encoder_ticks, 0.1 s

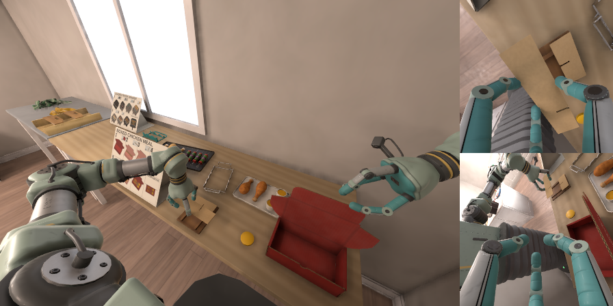R joints 86 38 -73 84 -71 103 -102, 461 -73 366, -43 73 -53, 26 -46 -85, 29, tips 0 -23 147, 20 11 146, -20 11 146. L joints 42 76 -52 119 -137 105 4, 371 411 107, 1 -1 -100, 100 -5 1, 62, tips 0 43 146, 32 -19 146, -31 -19 146. Torso joints 461. Base. Head 30 35. Camera 103 47 664, 71 41 -58, 50 -87 0
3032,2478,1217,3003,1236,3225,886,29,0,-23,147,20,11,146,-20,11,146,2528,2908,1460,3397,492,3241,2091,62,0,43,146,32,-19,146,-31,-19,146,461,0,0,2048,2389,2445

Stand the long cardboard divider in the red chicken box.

3031,2470,1217,2995,1234,3220,884,30,0,-23,147,20,11,146,-20,11,146,2617,2878,1478,3454,520,3330,2045,46,0,35,145,31,-14,145,-29,-14,146,461,0,0,2048,2388,2446
